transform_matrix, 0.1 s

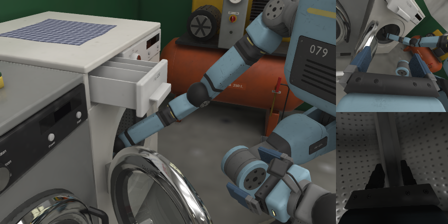R 567 -730 296, 14 -84 -52, -56 -50 65, 41. L 488 100 723, 17 -98 -14, -88 -21 43, 94. Camera 872 441 1112, -43 -77 -47, -88 46 4
right matrix: 0.813 -0.564 0.142 0.567 -0.203 -0.504 -0.839 -0.730 0.545 0.654 -0.524 0.296; gripper: 0.041
left matrix: 0.446 -0.879 0.169 0.488 -0.051 -0.213 -0.976 0.100 0.894 0.426 -0.140 0.723; gripper: 0.094

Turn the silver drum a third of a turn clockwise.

right matrix: 0.755 -0.622 0.207 0.582 -0.257 -0.572 -0.779 -0.713 0.603 0.535 -0.592 0.279; gripper: 0.033
left matrix: 0.446 -0.879 0.168 0.489 -0.051 -0.213 -0.976 0.100 0.894 0.426 -0.140 0.723
